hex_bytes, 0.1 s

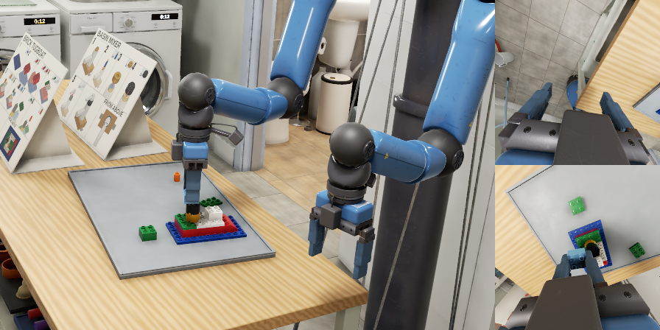R -73 684 1511, -1 100 0, -17 0 99, 31. L 209 678 1244, 0 100 0, -70 0 72, 94. Base. Camera 808, 3 38 93, 100 -7 0

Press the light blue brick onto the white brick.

73D8808077FE801767C8B800800800800800800000800800800
